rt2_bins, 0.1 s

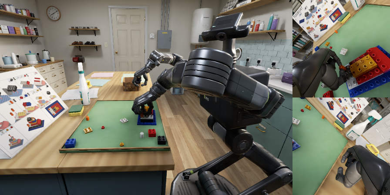R 450 -290 114, 5 1 -100, 99 10 5, 5, tips 17 32 106, 18 62 107, 6 43 74, -10 40 66, -22 39 59. L 462 9 54, 4 -1 -100, -99 12 -4, 4, tips 18 -33 106, 18 -59 108, 6 -45 62, -10 -43 56, -22 -41 51. Base. Camera 513 646 392, -11 -93 -35, -99 11 1

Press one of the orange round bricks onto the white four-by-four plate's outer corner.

0 128 128 128 128 128 128 241 128 128 128 128 128 128 128 128 128 128 128 128 128 128 128 128 128 127 128 128 128 255 128 128 128 128 128 128 128 128 128 128 128 128 128 128 128 128 128 128
